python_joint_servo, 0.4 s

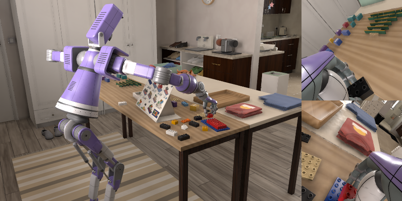R joints 83 75 -82 69 70 -33 32, 514 -579 857, 0 -1 -100, 91 -42 0, 26, tips 14 26 124, 24 67 125, 6 67 125, -10 44 55. L joints 108 100 -95 115 51 -64 72, 398 524 965, 0 0 -100, -70 -71 0, 26, tips 17 -27 124, 24 -68 125, 6 -67 125, -10 -43 56. Torso joints 450. Base. Camera -979 -1484 1498, 69 66 -30, 69 -73 -3
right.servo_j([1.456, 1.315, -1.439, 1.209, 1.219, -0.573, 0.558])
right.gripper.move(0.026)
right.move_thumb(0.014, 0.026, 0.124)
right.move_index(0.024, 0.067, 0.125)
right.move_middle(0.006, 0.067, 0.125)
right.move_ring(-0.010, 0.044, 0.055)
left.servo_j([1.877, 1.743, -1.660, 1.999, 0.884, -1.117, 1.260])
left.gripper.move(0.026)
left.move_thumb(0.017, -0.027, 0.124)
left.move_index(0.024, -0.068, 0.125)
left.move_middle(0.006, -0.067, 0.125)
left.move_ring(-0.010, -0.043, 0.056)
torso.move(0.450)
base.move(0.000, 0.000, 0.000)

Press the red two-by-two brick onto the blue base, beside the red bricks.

right.servo_j([1.454, 1.313, -1.439, 1.212, 1.212, -0.572, 0.567])
right.gripper.move(0.011)
right.move_thumb(0.017, 0.053, 0.115)
right.move_index(0.022, 0.054, 0.121)
right.move_middle(0.006, 0.053, 0.120)
left.gripper.move(0.011)
left.move_thumb(0.020, -0.056, 0.113)
left.move_index(0.022, -0.052, 0.120)
left.move_middle(0.006, -0.053, 0.119)
